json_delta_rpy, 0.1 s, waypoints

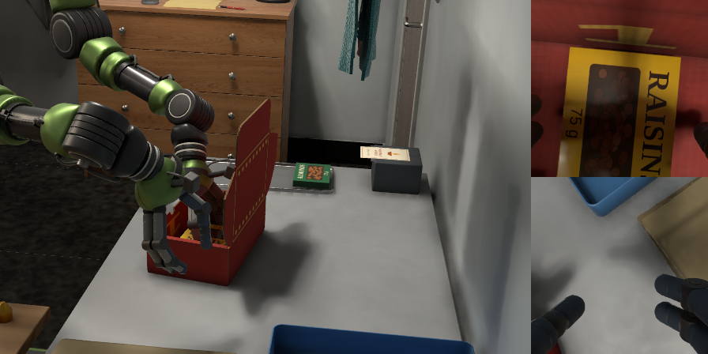R 535 -382 934, 39 -5 -92, -45 -88 -15, 53, tips 0 -35 146, 12 35 147, -12 34 147. L 513 -92 821, 31 -1 -95, -13 -99 -3, 115, tips 0 66 146, 12 -66 147, -12 -66 147. Camera 769 -1384 1486, -11 92 -38, 99 14 3

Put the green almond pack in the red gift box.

{"right": {"position": {"x": 0.4, "y": 0.4, "z": 0.1}, "rotation": {"roll": -0.6, "pitch": 0.3, "yaw": 0.5}, "grip": 0.41, "thumb": {"thumb_x": 0.0, "thumb_y": -0.3, "thumb_z": 0.0}, "index": {"index_x": 0.0, "index_y": -0.1, "index_z": 0.1}, "middle": {"middle_x": 0.0, "middle_y": -0.6, "middle_z": -0.5}}, "left": {"position": {"x": 0.2, "y": 0.1, "z": 1.6}, "rotation": {"roll": 0.0, "pitch": -0.1, "yaw": -0.1}, "grip": 0.97, "thumb": {"thumb_x": 0.0, "thumb_y": 3.8, "thumb_z": -0.1}, "index": {"index_x": 0.0, "index_y": -2.9, "index_z": -0.1}, "middle": {"middle_x": 0.0, "middle_y": -3.2, "middle_z": -0.1}}}
